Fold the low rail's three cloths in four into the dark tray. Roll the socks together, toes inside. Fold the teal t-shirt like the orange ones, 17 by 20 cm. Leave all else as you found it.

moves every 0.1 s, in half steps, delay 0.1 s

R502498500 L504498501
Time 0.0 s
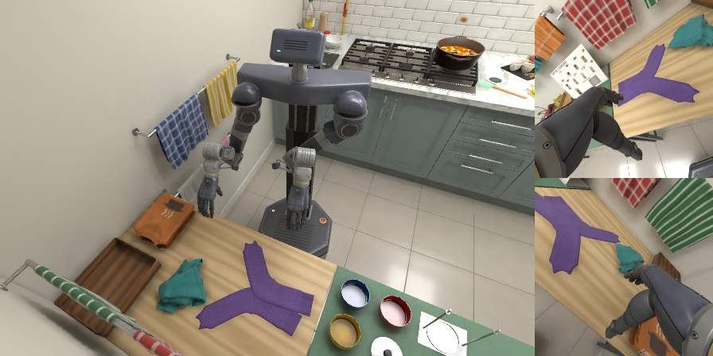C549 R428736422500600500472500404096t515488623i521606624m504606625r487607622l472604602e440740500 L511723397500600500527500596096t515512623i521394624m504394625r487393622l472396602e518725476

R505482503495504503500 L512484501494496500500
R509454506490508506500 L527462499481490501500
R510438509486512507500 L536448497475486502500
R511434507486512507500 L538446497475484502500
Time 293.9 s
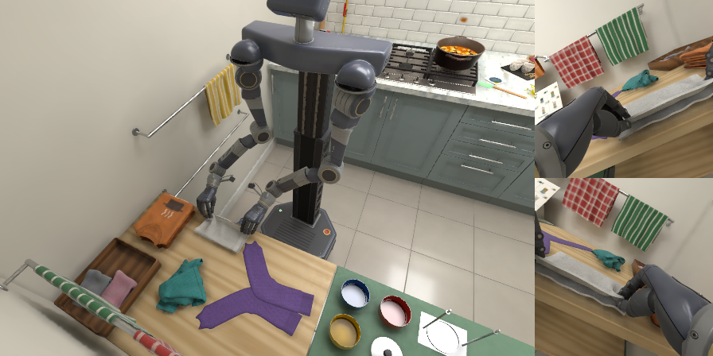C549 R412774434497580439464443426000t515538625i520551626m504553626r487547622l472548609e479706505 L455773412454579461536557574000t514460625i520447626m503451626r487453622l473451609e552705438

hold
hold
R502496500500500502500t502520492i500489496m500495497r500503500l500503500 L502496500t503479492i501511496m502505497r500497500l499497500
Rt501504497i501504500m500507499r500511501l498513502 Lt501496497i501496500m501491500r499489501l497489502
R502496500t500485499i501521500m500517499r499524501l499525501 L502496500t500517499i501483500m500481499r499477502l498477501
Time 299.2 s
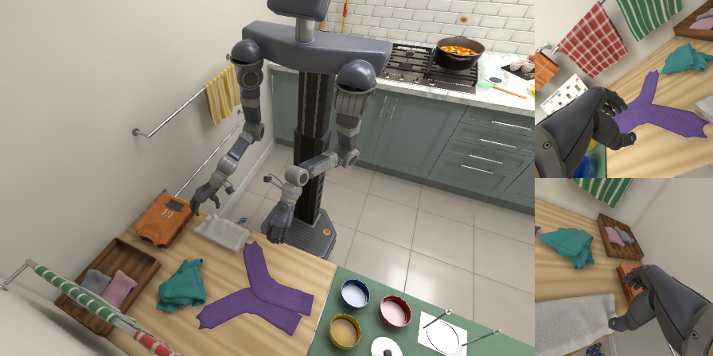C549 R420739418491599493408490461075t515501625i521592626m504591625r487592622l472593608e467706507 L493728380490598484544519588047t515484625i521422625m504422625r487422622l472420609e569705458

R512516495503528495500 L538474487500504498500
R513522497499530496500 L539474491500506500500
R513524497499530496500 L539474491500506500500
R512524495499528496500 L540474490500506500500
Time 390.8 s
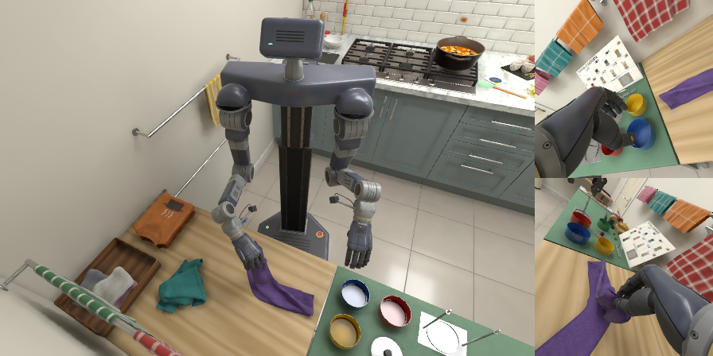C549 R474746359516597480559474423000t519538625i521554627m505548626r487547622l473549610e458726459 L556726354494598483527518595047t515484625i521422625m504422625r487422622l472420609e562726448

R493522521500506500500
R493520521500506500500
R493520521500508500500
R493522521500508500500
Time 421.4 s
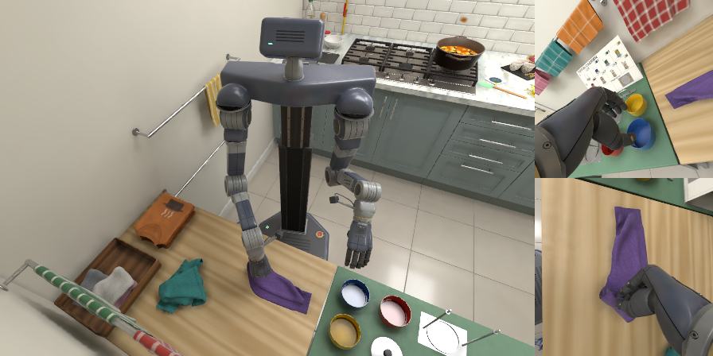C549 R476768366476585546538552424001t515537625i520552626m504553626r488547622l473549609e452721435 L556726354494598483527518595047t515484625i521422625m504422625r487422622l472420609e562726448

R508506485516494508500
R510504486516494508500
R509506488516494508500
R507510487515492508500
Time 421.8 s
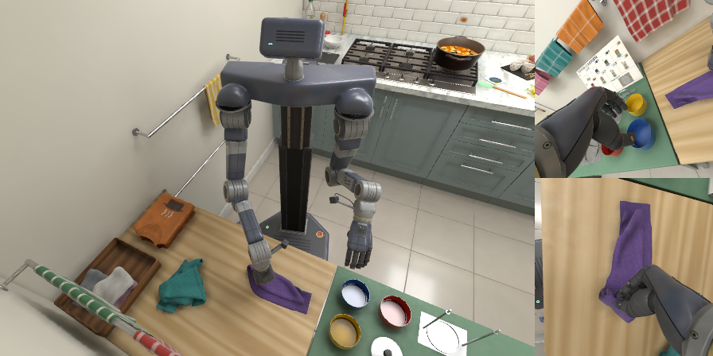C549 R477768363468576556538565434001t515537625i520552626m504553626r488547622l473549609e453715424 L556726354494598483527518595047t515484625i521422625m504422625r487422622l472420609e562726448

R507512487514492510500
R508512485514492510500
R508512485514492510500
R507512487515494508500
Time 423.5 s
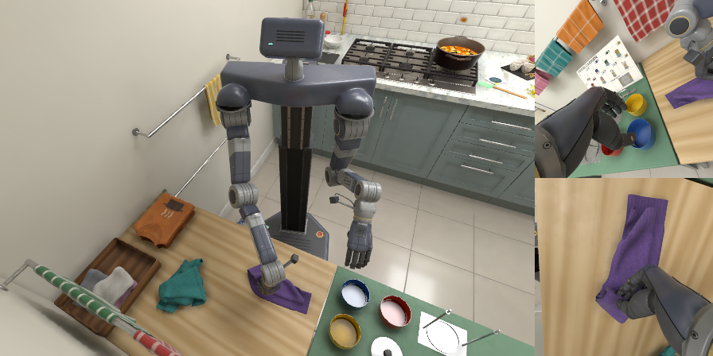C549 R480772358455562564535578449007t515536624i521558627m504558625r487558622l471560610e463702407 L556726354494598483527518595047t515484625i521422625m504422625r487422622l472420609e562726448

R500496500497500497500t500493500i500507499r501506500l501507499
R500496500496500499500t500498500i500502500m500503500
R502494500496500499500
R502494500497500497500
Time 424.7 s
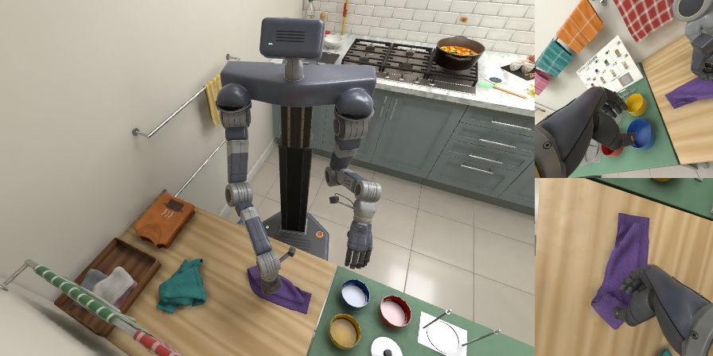C549 R482768355463576553543565438034t515522624i521571626m504571625r488571622l472574609e458708413 L556726354494598483527518595047t515484625i521422625m504422625r487422622l472420609e562726448

R496484507483500487500
R493484513481500487500
R493484513481500487500
R493484511483500487500
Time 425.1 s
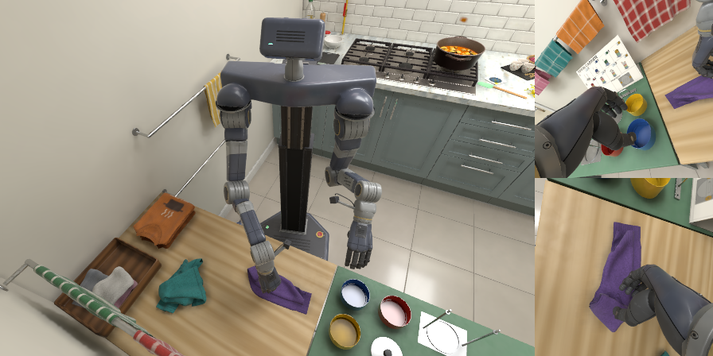C549 R482765355470585543548552430034t515522624i521571626m504571625r488571622l472574609e454714421 L556726354494598483527518595047t515484625i521422625m504422625r487422622l472420609e562726448

R493484511483500487500
R493484511481500487500
R493484511481500487500
R493484513481500487500
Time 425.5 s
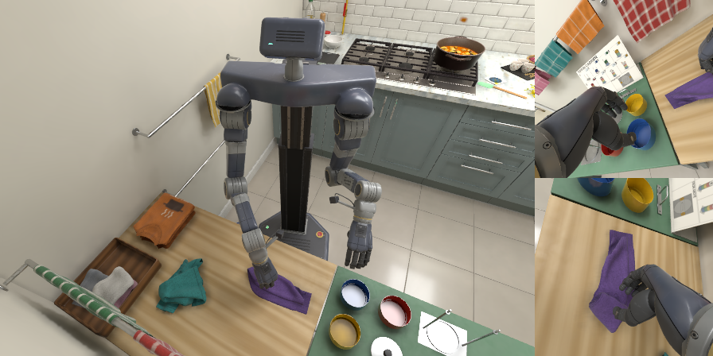C549 R481762357479593530553536423034t515522624i521571626m504571625r488571622l472574609e452719432 L556726354494598483527518595047t515484625i521422625m504422625r487422622l472420609e562726448

R495486513483500487500
R496490507487500493500
R499496504495500497500
R500500502
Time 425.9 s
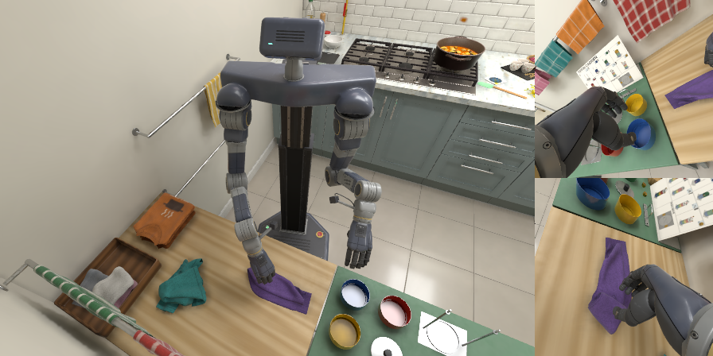C549 R480759358487598517555521420034t515522624i521571626m504571625r488571622l472574609e452723441 L556726354494598483527518595047t515484625i521422625m504422625r487422622l472420609e562726448

hold
hold
R499498504
R494498507 B502502502
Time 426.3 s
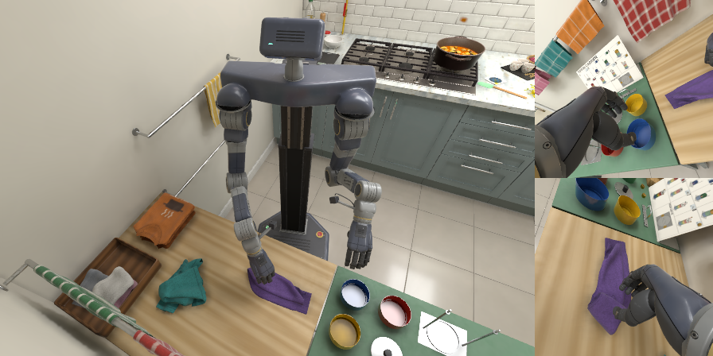C549 R480759358488598517555521419034t515522624i521571626m504571625r488571622l472574609e452723441 L556726354494598483527518595047t515484625i521422625m504422625r487422622l472420609e562726448

R489500512 B503504503
R486500513500502500500 B504505504
R481500518 B505506506
R476498521500504500500 B507508507
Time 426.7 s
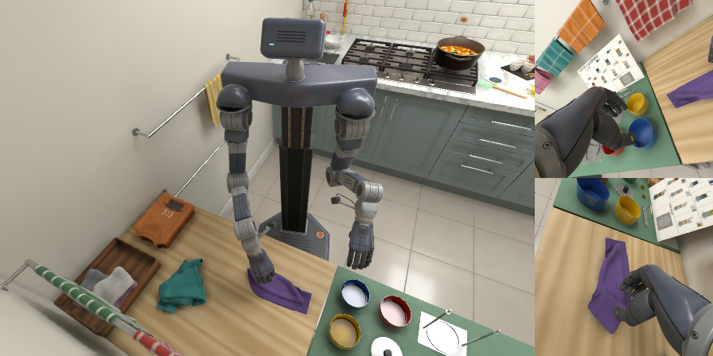C549 R480759358488598517556521420034t515522624i521571626m504571625r488571622l472574609e453723442 L558726353495598483526518595047t515484625i521422625m504422625r487422622l472420609e563726447

R475500525 B508509508
R473500526500504500500 B509509509
R468500529 B509510510
R465498530500504500500 B509511510
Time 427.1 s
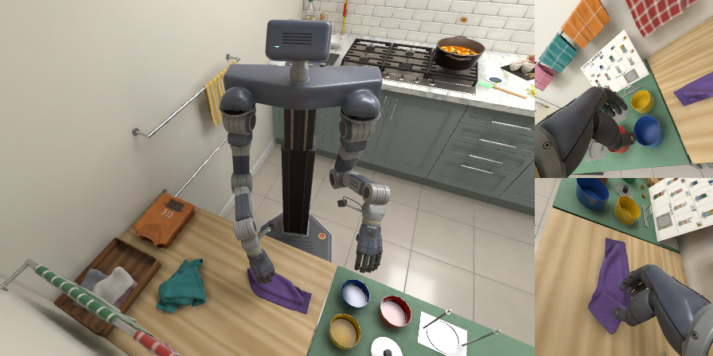C549 R480759358488598517556521419034t515522624i521571626m504571625r488571622l472574609e458725442 L564726350495598483524518595047t515484625i521422625m504422625r487422622l472420609e567726444

R465498532500504502500 B510512510
R465498532500504502500 B510512511
R465500530502504500500 B510512511
R467500531502504500500 B510511510
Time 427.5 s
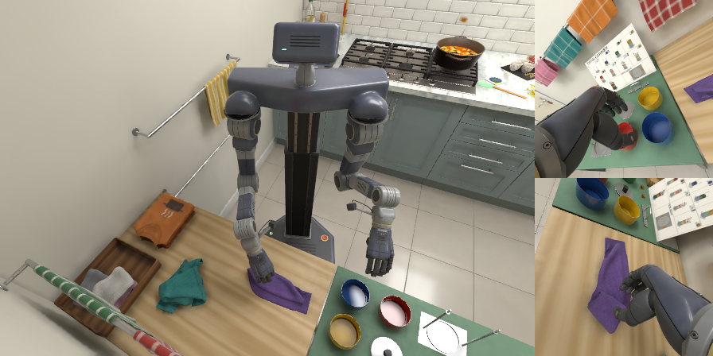C549 R480759358488598516556520419034t515522624i521571626m504571625r488571622l472574609e465726442 L572726347496598483521518596047t515484625i521422625m504422625r487422622l472420609e572726441

R468500529500504500500 B509511510
R468500527500504500500 B508510510
R472498528500504500500 B508509509
R475498525 B508508507
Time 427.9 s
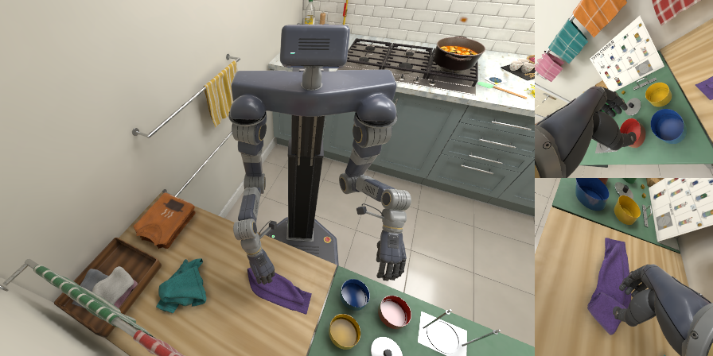C549 R480760358488598517556521420034t515522624i521571626m504571625r488571622l472574609e472726442 L580726343496598483518518597047t515484625i521422625m504422625r487422622l472420609e577726438

R479500519500502500500 B506507506
R482500514 B505506505
R486498513500502500500 B504504504
R491498510 B502503503
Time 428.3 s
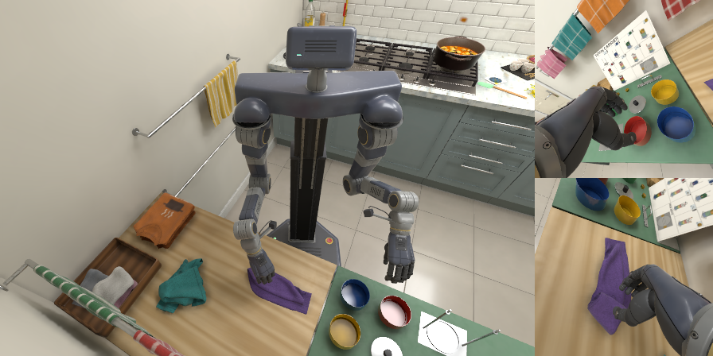C549 R480759358488598517556521420034t515522624i521571626m504571625r488571622l472574609e477726441 L586726341496598482516518597047t515484625i521422625m504422625r487422622l472420609e580726436

hold
hold
hold
hold
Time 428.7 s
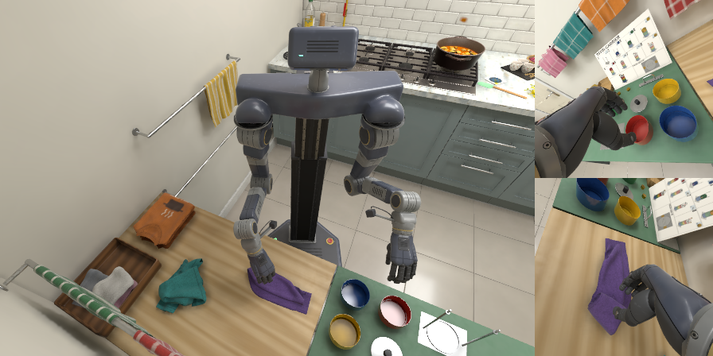C549 R480759358488598517556521420034t515522624i521571626m504571625r488571622l472574609e479726441 L587726341497598482515518597047t515484625i521422625m504422625r487422622l472420609e581726435

hold
hold
hold
hold
hold
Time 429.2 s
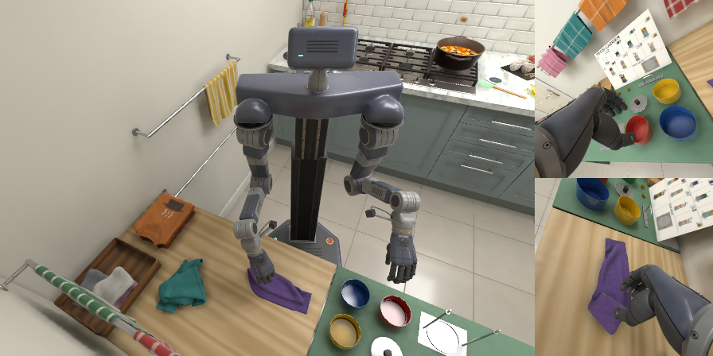C549 R480759358488598517556521420034t515522624i521571626m504571625r488571622l472574609e479726441 L587726341497598482515518597047t515484625i521422625m504422625r487422622l472420609e581726435

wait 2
R494502509491504496500t500496500i500504500m500504500r500505500l500504500
R487504517482508489500
R486502521478510488500e524490558
R486502521478512488500r500501500
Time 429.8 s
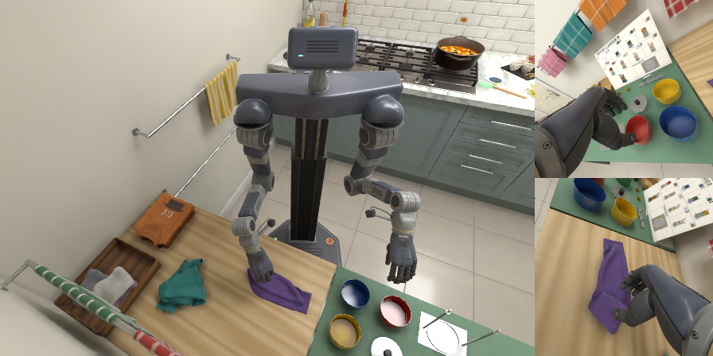C549 R479760360492599511554513417039t515520624i521574626m504574625r488575622l472577609e482725446 L587726341497598482515518597047t515484625i521422625m504422625r487422622l472420609e581726435

R487504519478510488500
R485506519478510488500
R487506519478510488500
R487504519478512488500
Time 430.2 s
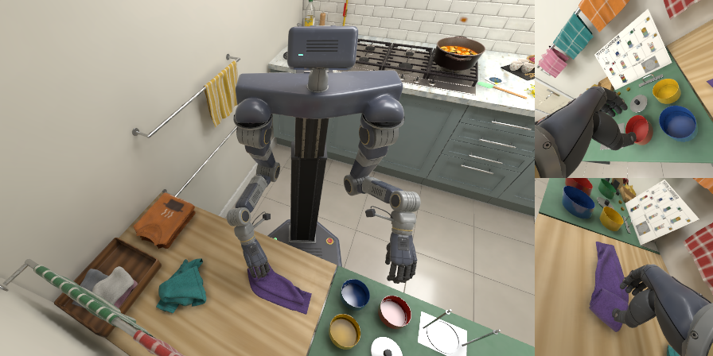C549 R476761363502600494547494412042t515519624i521575626m504575625r488576622l472578609e487722458 L587726341497598482515518597047t515484625i521422625m504422625r487422622l472420609e581726435

R487504519478512488500
R487508519478510488500
R492514516482506491500
R495518511483504494500
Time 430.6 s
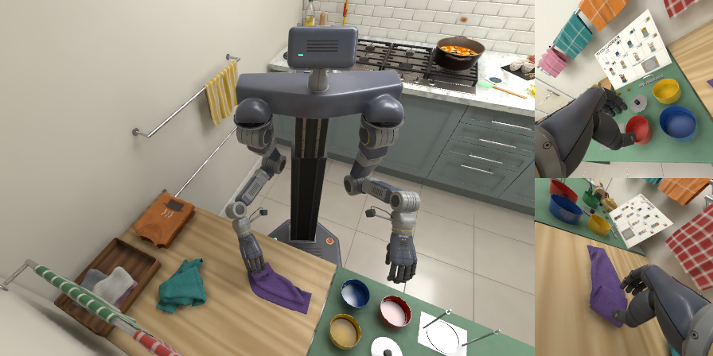C549 R474762366510597477538475411042t515519624i521575626m504575625r488576622l472578609e494718466 L587726341497598482515518597047t515484625i521422625m504422625r487422622l472420609e581726435

R498522510483504494500
R498524510483506494500
R498522510483506494500e503494511
R498520508485504494500e495496511
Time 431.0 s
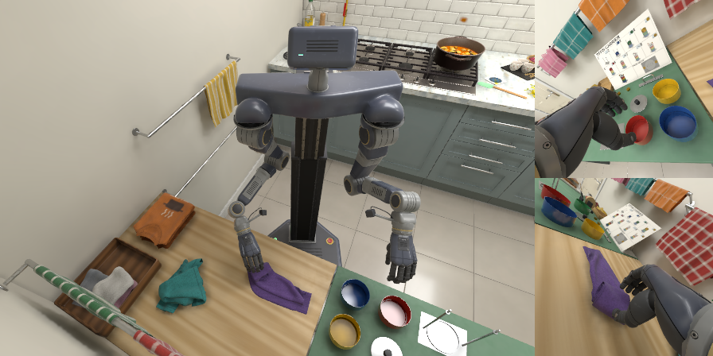C549 R473767368513592464533462414042t515519624i521575626m504575625r487576622l472578609e497716469 L587726341497598482515518597047t515484625i521422625m504422625r487422622l472420609e581726435

R499516504491502496500e492500506
R500512500
R500510498
R502508499
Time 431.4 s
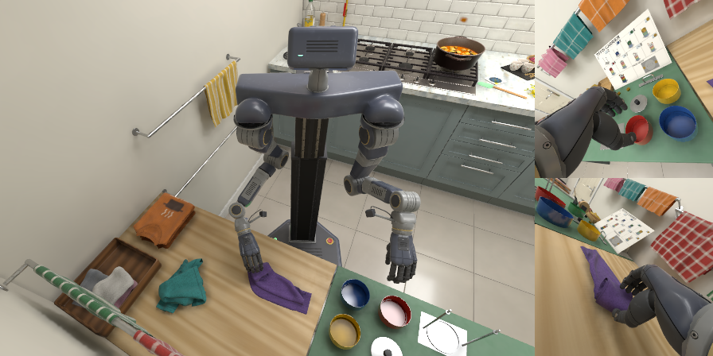C549 R473770368515589457530455416042t515519624i521575626m504575625r488576622l472578609e496716471 L587726341497598482515518597047t515484625i521422625m504422625r487422622l472420609e581726435

R502508499
R502508500
R500508500
R500508498
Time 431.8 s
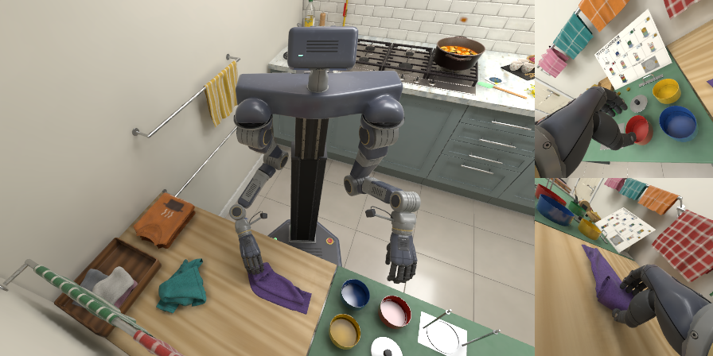C549 R473773368515589457530455416042t515519624i521575626m504575625r488576622l472578609e496716470 L587726341497598482515518597047t515484625i521422625m504422625r487422622l472420609e581726435

R500510498
R500510500
R500504500
hold
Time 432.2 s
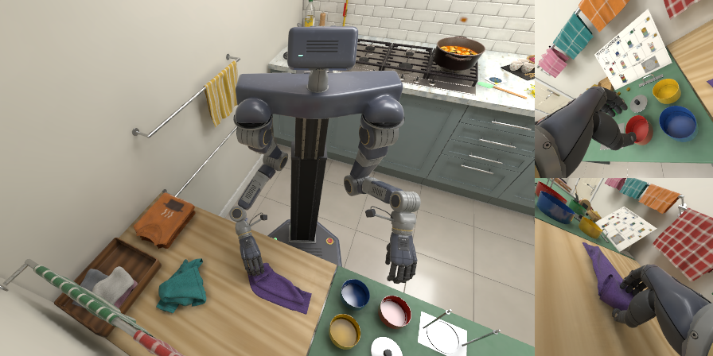C549 R473775367515589457530455416041t515519624i521575626m504575625r488576622l472578609e495717469 L587726341497598482515518597047t515484625i521422625m504422625r487422622l472420609e581726435

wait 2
Rt500505500i500494500m500495500r500495500l500495500
hold
R502500500t500505500i500494500m500495500r500495500l500495500
Rt500504500i500494500m500495500r500495500l500495500
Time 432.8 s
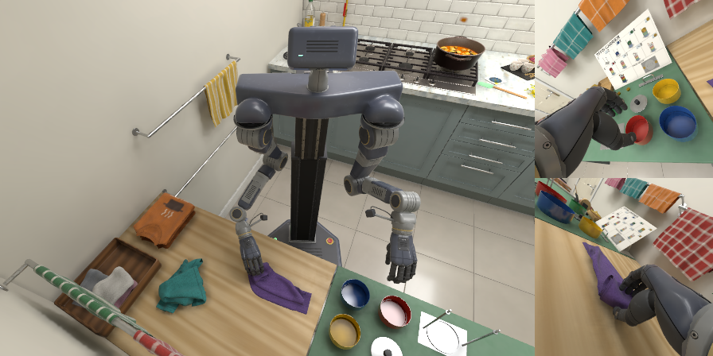C549 R473775367515589457530455416033t515523624i521570626m504571625r488571622l472573609e495717469 L587726341497598482515518597047t515484625i521422625m504422625r487422622l472420609e581726435

R500500502t500504500i500494500m500495500r500495500l500495500
Rt500504500i500493500m500495500r500495500l501494500
Rt500504500i500493500m500495500r500495500l501494500
Rt500504500i500493500m500494500r500495500l500494500
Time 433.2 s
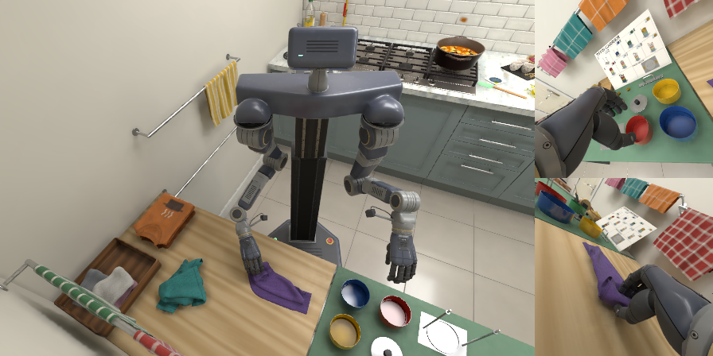C549 R473775367515589457530455416022t515527624i521563626m504565626r488565622l472566609e495717469 L587726341497598482515518597047t515484625i521422625m504422625r487422622l472420609e581726435

Rt500505500i500492499m500494500r500495500l500495500
Rt500505500i500492499m500494500r500495500l500495500
Rt500505500i500492500m500494500r500494500l500494500
Rt500506499i500493499m500494499r500494500l500494500
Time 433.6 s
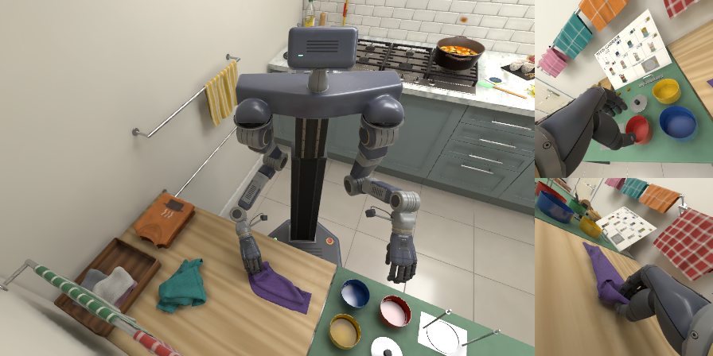C549 R473775367515589457530455416011t515531625i521556626m504558626r488559622l472559609e495717469 L587726341497598482515518597047t515484625i521422625m504422625r487422622l472420609e581726435

Rt500507499i500491498m500493499r500494500l500494500
Rt500508499m500493499r500494500l500494500
Rt500503499i499496499m500493499r500494500l500494500
Rm501492499r500495499
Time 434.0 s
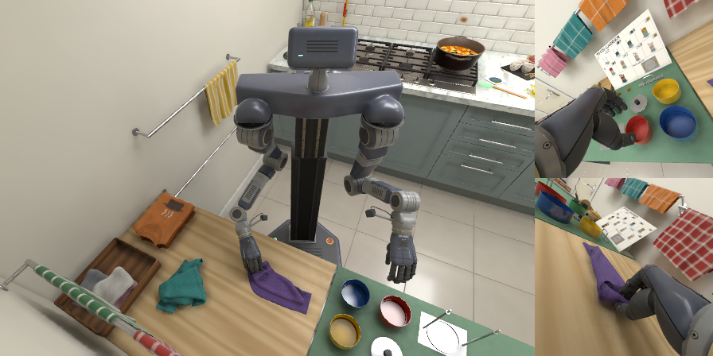C549 R473775367515589457530455416007t515531626i522552626m503553627r487551622l472552610e495717469 L587726341497598482515518597047t515484625i521422625m504422625r487422622l472420609e581726435

Rt501512497i499492498m501496498
Rt501520495i499489496m501496497
Rt502524493i498487495m500495496r500499500
Ri498487495
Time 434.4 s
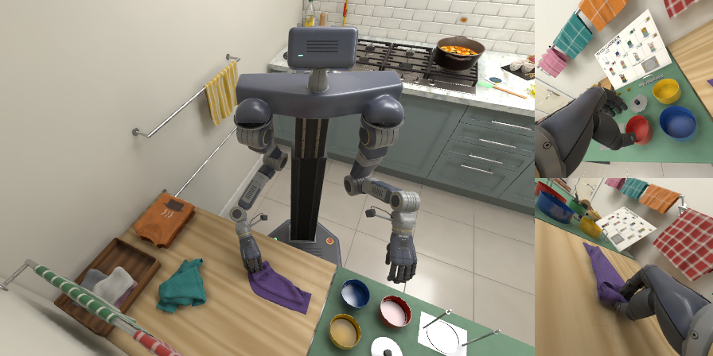C549 R473775367515589457530455416005t515533625i522552626m504552626r487548621l472549610e495717469 L587726341497598482515518597047t515484625i521422625m504422625r487422622l472420609e581726435

Rt502522492
Ri500486495m501493497
R500502500
hold
hold
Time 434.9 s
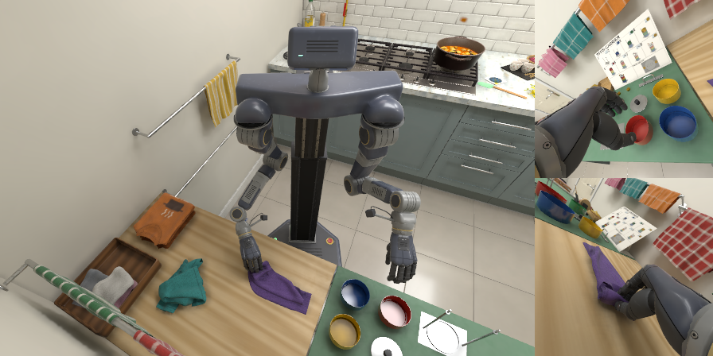C549 R473775367515589457530455416004t515533625i523551626m504552626r487548622l472549610e495717469 L587726341497598482515518597047t515484625i521422625m504422625r487422622l472420609e581726435

R502502500t502523492
hold
R500502500
R500502498
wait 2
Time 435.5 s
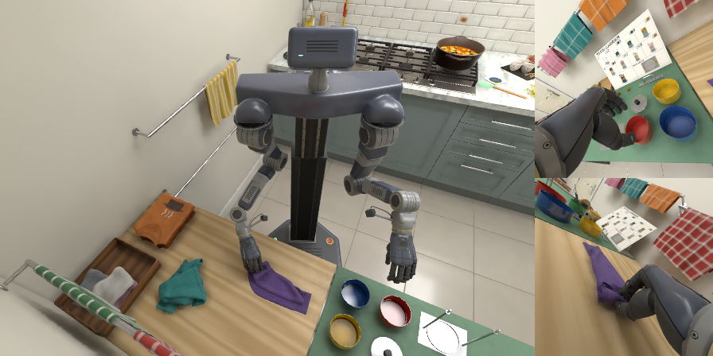C549 R473775366515589457530455416004t515533625i524550626m504552626r487548622l472549610e495717469 L587726341497598482515518597047t515484625i521422625m504422625r487422622l472420609e581726435

hold
R502502499i496488495
R502504499
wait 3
R500504498
hold
hold
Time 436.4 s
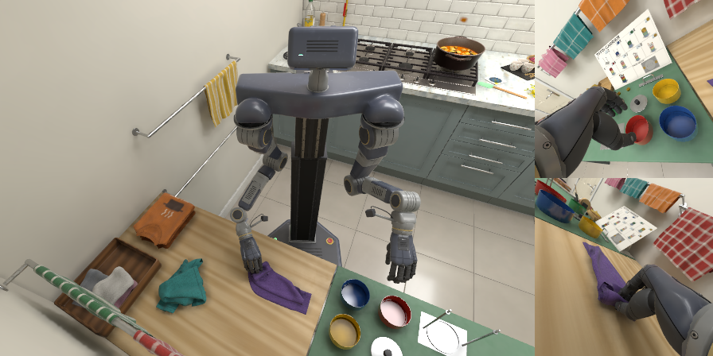C549 R474775366515589457530455416004t514533625i521550625m504552626r487548622l472549610e495717468 L587726341497598482515518597047t515484625i521422625m504422625r487422622l472420609e581726435

hold
R503496497507496504500
R503492495515494506500
R504488493519494507500
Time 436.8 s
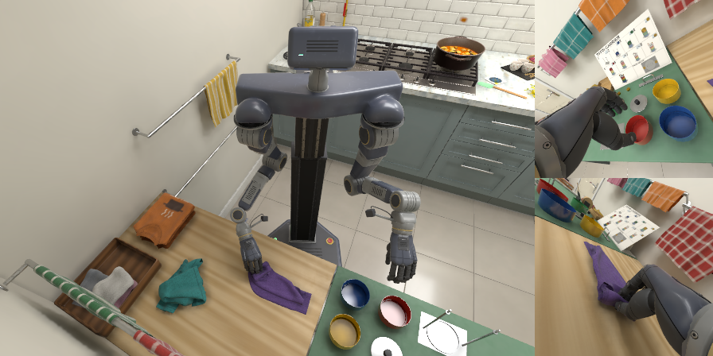C549 R474775366514591461532458415003t514533625i521550625m504552626r487548622l472549610e494717468 L587726341497598482515518597047t515484625i521422625m504422625r487422622l472420609e581726435

R505486495519494507500
R505486495517494506500i499488495
R503486495517494506500
R506486493518494509500
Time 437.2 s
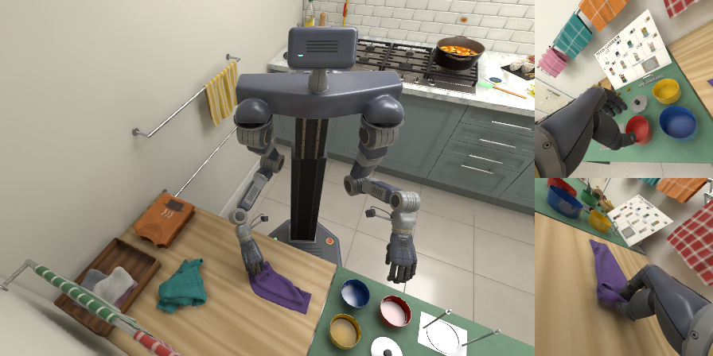C549 R475772365511596475538472412003t514532625i521550625m504552626r487548622l472549610e491718467 L587726341497598482515518597047t515484625i521422625m504422625r487422622l472420609e581726435

R508488494516492508500
R506488493516492508500
R506488491516492508500
R508488492516490508500
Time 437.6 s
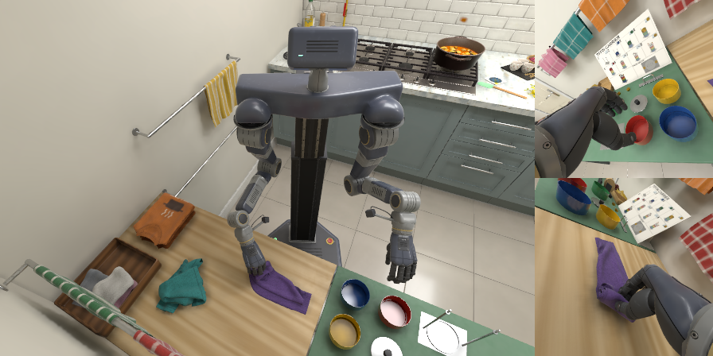C549 R476770363505599488544487411003t515533625i522551626m504552626r487548622l472549610e488721463 L587726341497598482515518597047t515484625i521422625m504422625r487422622l472420609e581726435

R508488494516490508500
R508488494516492510500
R508488492518492511500
R511490490518490511500
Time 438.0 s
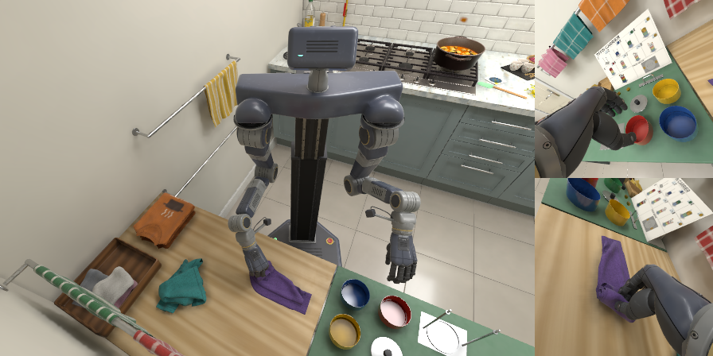C549 R477768362498600501551502414003t515533625i522551626m504552626r487548622l472549610e484723456 L587726341497598482515518597047t515484625i521422625m504422625r487422622l472420609e581726435

R511494488518490511500
R511496488517490513500
R513494489517490513500
R513494489517490513500
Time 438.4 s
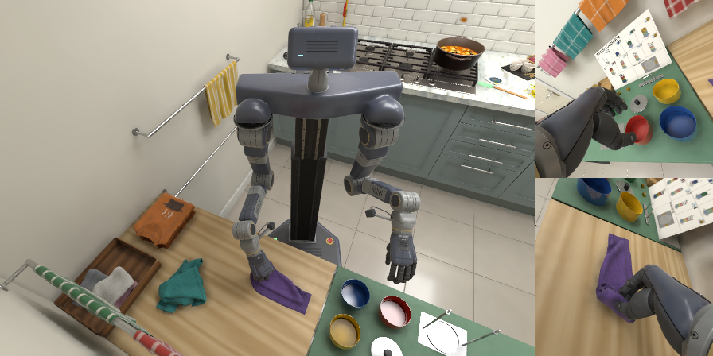C549 R479766359489598515556519419003t515533625i522551626m504551626r487548622l472549610e480725447 L587726341497598482515518597047t515484625i521422625m504422625r487422622l472420609e581726435

R513494489515490512500
R513494489516488510500
R513494489517488513500
R514498487517490515500
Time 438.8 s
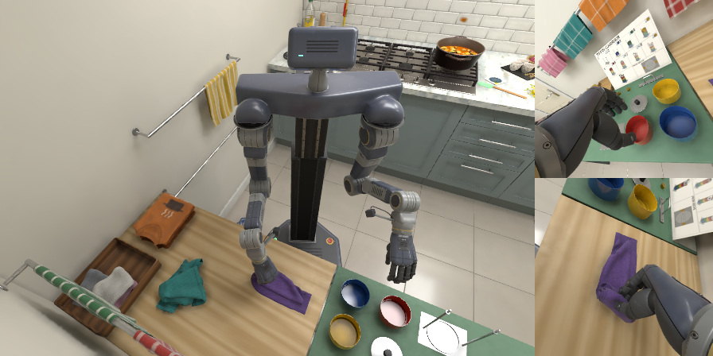C549 R482765357478594526560534428003t515533625i522551626m504551626r487548622l472549610e477726436 L587726341497598482515518597047t515484625i521422625m504422625r487422622l472420609e581726435

R514502487515490514500
R515504489513490514500
R515504489513490514500
R513504489513488514500
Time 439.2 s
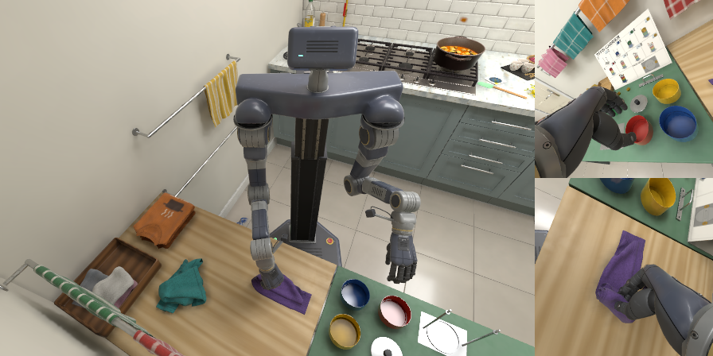C549 R485766354465587534561549437003t515533625i522551626m504551626r487548622l472549610e476725426 L587726341497598482515518597047t515484625i521422625m504422625r487422622l472420609e581726435

R513504489513490514500
R515506489513490514500
R513506489515490514500
R513508489513488514500
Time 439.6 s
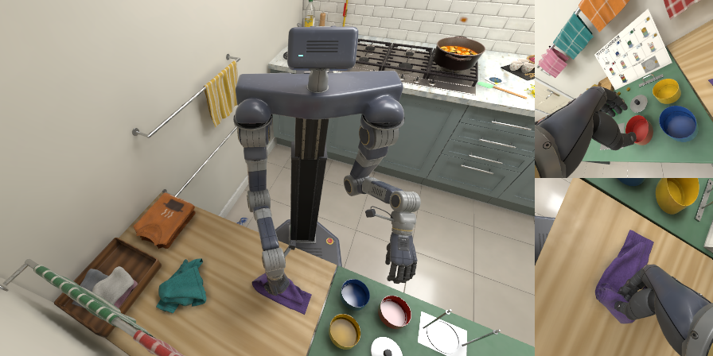C549 R487767352453579540559562448003t515533625i522551626m504551626r487548622l472549610e476723417 L587726341497598482515518597047t515484625i521422625m504422625r487422622l472420609e581726435

R513510489511488513500
R513512491509488515500
R515514491509490515500
R515514491511490515500
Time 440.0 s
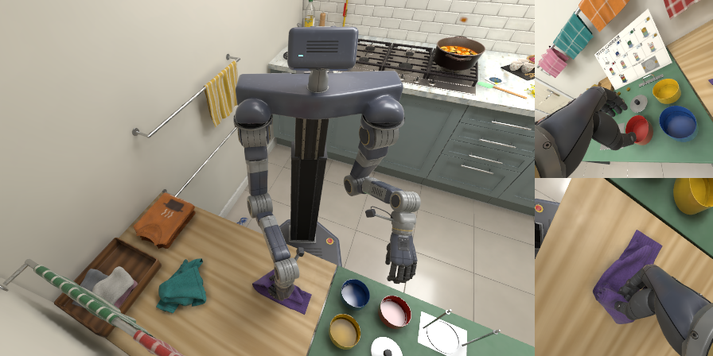C549 R490769349441569542556572460003t515533625i522551626m504551626r487548622l472549610e478721408 L587726341497598482515518597047t515484625i521422625m504422625r487422622l472420609e581726435

R513512491509490513500
R508506494504494507500
R500500498501498502500
hold
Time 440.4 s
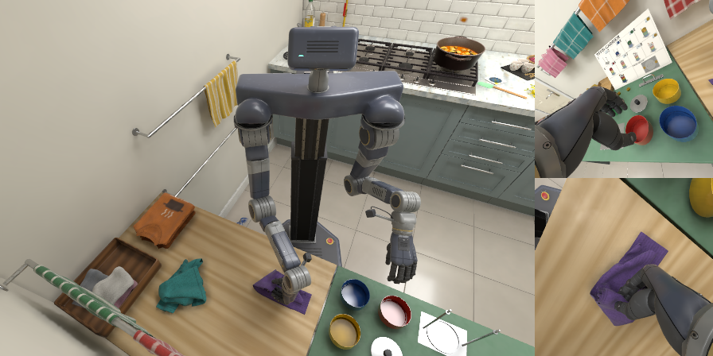C549 R492771347433561542552579467003t515533625i522551626m504551626r487548622l472549610e480718402 L587726341497598482515518597047t515484625i521422625m504422625r487422622l472420609e581726435

hold
hold
R500500502
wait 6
R502498500499500498500
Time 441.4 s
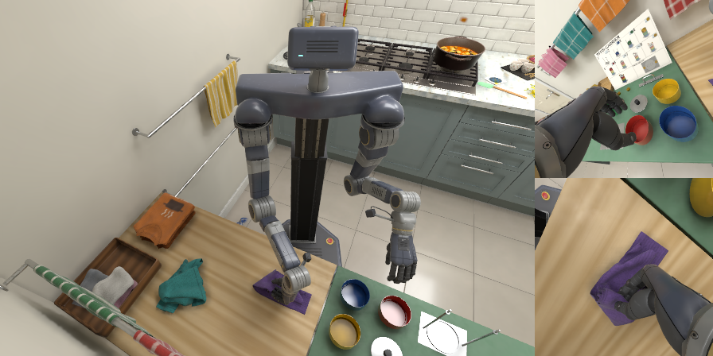C549 R492771347433562542552579467003t515533625i522551626m504551626r487548622l472549610e480718402 L587726341497598482515518597047t515484625i521422625m504422625r487422622l472420609e581726435

R504496501t501517494i499493497m500498498r500504500l499504500
R502494500497498495500t500504498i500509501m500509499r499514501l498512501
R502494499497498495500t500492499i499517500m501513499r500519501l500522500
R502496500497500495500t500488500i499517499m501516500r500517500l501519500
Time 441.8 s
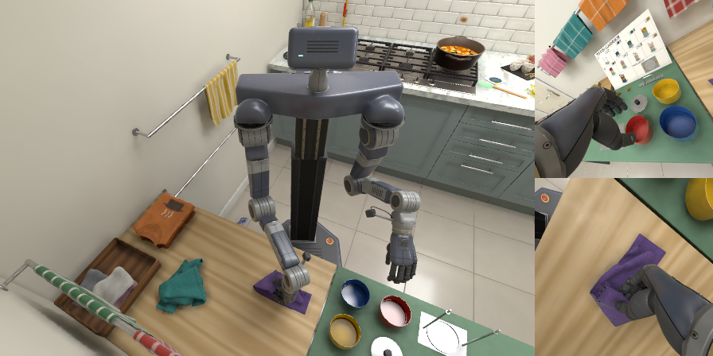C549 R492770347435564540554577466007t515535624i522556626m504557625r487557622l470557610e480718402 L587726341497598482515518597047t515484625i521422625m504422625r487422622l472420609e581726435

R504496501t500488500i499513498m500513500r501510499l501510499
R504496501499500498500t500495500i500506499m500507500r501506499l501505499
R502494499497500495500i500502500
R504492499494500490500i500500501
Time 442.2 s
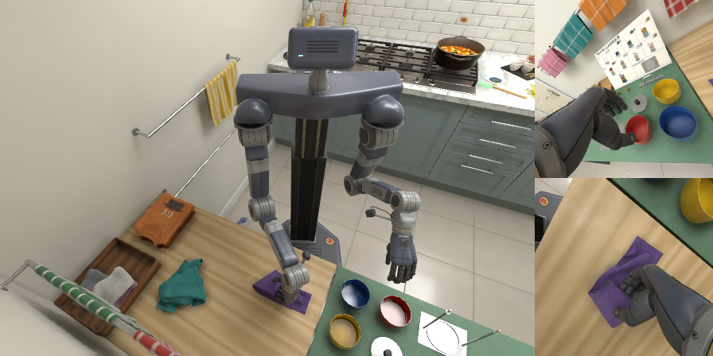C549 R493769346437566539556575465034t515522624i521571625m504571625r488571622l472572609e480718403 L587726341497598482515518597047t515484625i521422625m504422625r487422622l472420609e581726435

R507488498493500488500
R505488497493500488500
R505488497493500488500
R507488498491500487500
